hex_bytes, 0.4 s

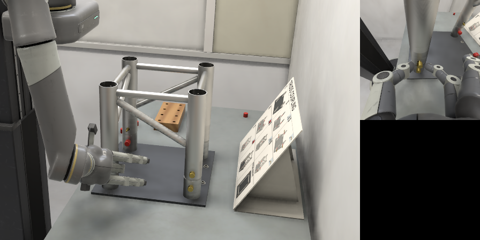R -180 675 1182, 17 50 85, 98 0 -20, 24, tips 0 -25 175, 30 108 169, 0 22 178, -30 109 169. Base. Camera 775, 2 41 91, 100 -4 0

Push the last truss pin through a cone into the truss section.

79F806758800800800F4A80086B80180089178B80077D7ED800884797800800800
